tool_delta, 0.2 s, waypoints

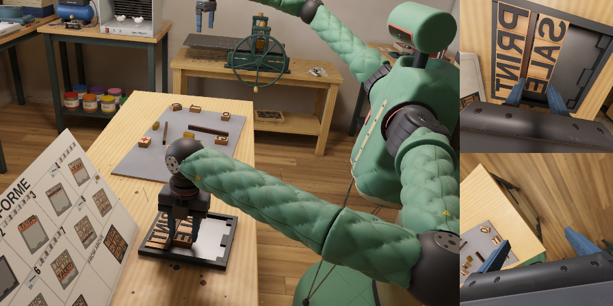R -84 352 1813, 0 100 0, 39 0 92, 110. L -60 617 712, 0 100 0, 99 0 -16, 44. Base. Camera 652, 4 48 88, 100 -8 0

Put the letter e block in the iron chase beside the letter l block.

R500500500 L500500501500500500510 B500500500
